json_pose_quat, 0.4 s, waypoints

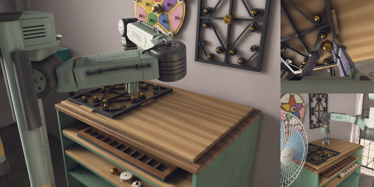R 633 45 99, 0 0 -100, -29 -96 0, 33. Base. Camera -136 -697 477, 70 62 -36, 66 -75 -2
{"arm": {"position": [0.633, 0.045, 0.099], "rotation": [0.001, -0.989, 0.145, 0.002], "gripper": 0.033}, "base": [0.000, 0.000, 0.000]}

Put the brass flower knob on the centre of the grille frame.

{"arm": {"position": [0.663, 0.106, 0.099], "rotation": [0.003, -0.988, -0.155, 0.001], "gripper": 0.023}}
